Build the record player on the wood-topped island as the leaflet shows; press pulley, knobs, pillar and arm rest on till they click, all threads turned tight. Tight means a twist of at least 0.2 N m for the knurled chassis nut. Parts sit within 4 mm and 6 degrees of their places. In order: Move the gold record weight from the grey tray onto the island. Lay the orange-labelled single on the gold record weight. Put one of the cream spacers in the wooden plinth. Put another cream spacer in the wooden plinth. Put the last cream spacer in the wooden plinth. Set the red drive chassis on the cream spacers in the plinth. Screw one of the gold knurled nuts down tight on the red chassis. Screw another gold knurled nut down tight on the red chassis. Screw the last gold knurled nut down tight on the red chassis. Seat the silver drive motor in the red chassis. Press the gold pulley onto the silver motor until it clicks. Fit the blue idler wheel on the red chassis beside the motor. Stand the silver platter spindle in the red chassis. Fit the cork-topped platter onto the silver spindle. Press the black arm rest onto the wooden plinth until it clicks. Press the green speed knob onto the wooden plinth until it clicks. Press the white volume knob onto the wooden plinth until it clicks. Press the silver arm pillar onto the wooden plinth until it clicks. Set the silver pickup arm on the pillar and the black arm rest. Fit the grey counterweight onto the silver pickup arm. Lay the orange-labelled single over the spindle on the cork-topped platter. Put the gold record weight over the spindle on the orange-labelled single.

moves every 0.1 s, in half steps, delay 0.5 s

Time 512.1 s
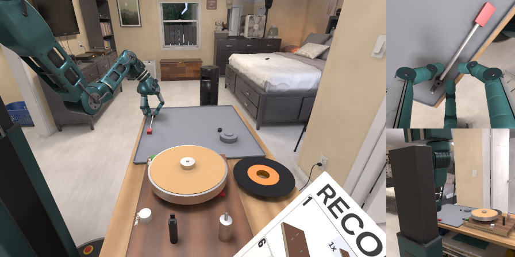C528 R451593463501600500400501491028t500478652i519511652m481511652e412555402

hold
R500500500
hold
Rt500503500i498499500m503498500
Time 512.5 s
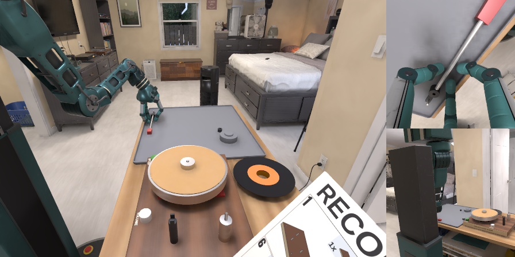C528 R450600463501600500400501493027t500478652i518510652m481511652e411556400

Rt500506500i496498500m505497500
hold
Rt500506500i495497500m505497500
Rt500506500i495497500m505497500
Rt500506500m505497500
Rt500500499m506497499
Ri500500499m507496499
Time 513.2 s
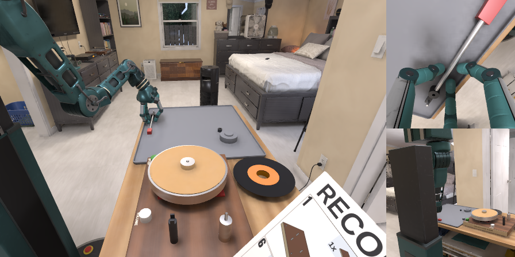C528 R450601463501600500400501493024t500481653i517510653m482510653e411556400

Rm507496499
Rm506496499
Rt500505498i495497498m506497496
Rt500510496i489494495m511493492
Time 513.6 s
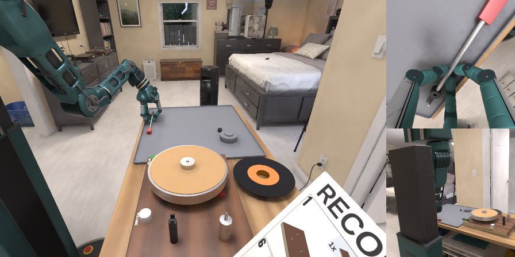C528 R450601463501600501400501493014t500486653i513508653m486508653e411556400

Rt500515493i484491491m516491489
Rt500515493
R500496500i490494494m513492492
R503472498500502500500t500514493m512492492
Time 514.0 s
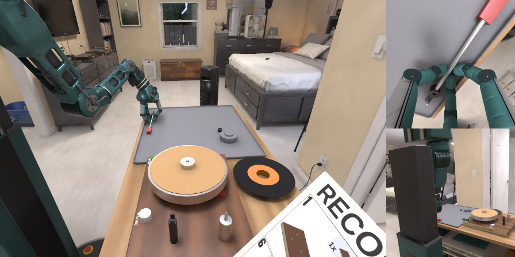C528 R450601463501600501400501493012t500484653i513507652m490506654e411556400

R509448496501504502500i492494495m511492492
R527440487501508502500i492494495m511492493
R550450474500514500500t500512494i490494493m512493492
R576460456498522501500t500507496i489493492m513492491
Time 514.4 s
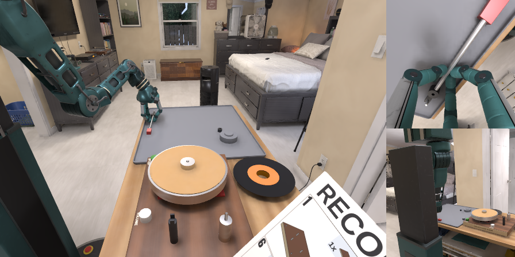C528 R450601463501600500400501493004t500485653i507504650m493504651e411556400

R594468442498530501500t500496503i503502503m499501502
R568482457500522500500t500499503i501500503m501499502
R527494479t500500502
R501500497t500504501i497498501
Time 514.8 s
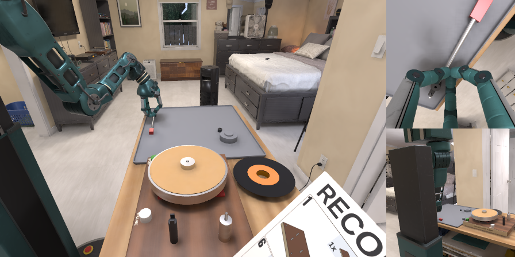C528 R452593462500600501400500496000t500491650i506504650m495503651e413555401

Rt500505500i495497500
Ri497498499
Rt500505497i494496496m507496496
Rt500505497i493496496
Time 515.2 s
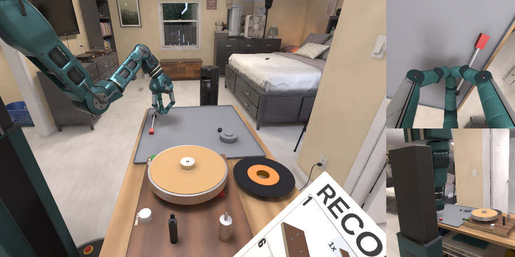C528 R468586452500600501401500512002t500489652i508505652m493504653e420554401

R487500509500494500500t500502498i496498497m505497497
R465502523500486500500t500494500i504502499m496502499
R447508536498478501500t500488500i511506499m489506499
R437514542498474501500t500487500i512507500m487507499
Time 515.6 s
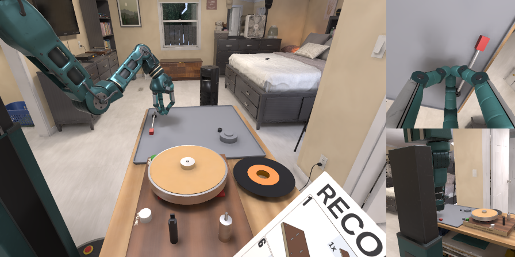C528 R468586452500600501401500512000t500491654i507504654m493504654e420554401

R445520537500476500500
R462526526500482500500
R480520513
R492510506
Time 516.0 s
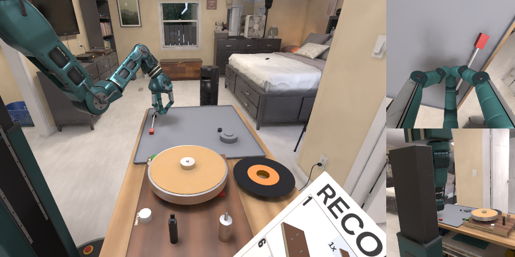C528 R465586454500600501400500508001t500491653i508504653m493504653e418554401

hold
hold
R494518499
R490536499
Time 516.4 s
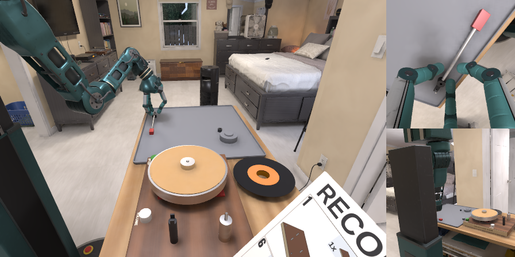C528 R454590461500600500400500492027t500478653i519511653m481511652e414554402

R492544498
R497538499502500499500
R500526500
R500514500
